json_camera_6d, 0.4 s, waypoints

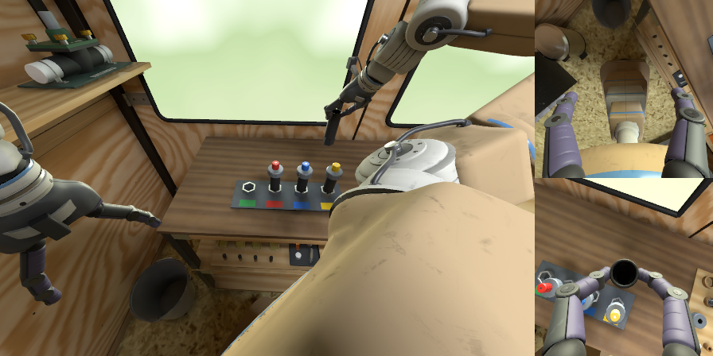R 217 -199 564, -15 18 97, 96 -20 18, 30, tips 0 -23 146, 0 23 146. L -254 122 287, 0 71 71, 62 -56 56, 126, tips 0 75 146, 0 -74 147. Base. Head -52 45. Camera 542, 0 -70 -71
{"right": {"position": [0.217, -0.199, 0.564], "rotation": [-0.232, -0.962, 0.144, 0.961, -0.204, 0.185], "gripper": 0.030, "thumb": [0.000, -0.023, 0.146], "index": [0.000, 0.023, 0.146]}, "left": {"position": [-0.254, 0.122, 0.287], "rotation": [-0.788, -0.436, 0.435, 0.616, -0.558, 0.556], "gripper": 0.126, "thumb": [0.000, 0.075, 0.146], "index": [0.000, -0.074, 0.147]}, "base": [0.000, 0.000, 0.000], "head": [-0.907, 0.786]}

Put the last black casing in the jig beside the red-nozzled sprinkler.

{"right": {"position": [0.073, -0.170, 0.536], "rotation": [-0.560, -0.828, 0.014, 0.734, -0.488, 0.473], "gripper": 0.015, "thumb": [0.000, -0.009, 0.140], "index": [0.000, 0.001, 0.138]}, "left": {"position": [-0.254, 0.122, 0.287], "rotation": [-0.788, -0.436, 0.436, 0.616, -0.558, 0.556], "gripper": 0.126, "thumb": [0.000, 0.075, 0.146], "index": [0.000, -0.074, 0.147]}, "base": [0.000, 0.000, 0.000], "head": [-0.906, 0.786]}
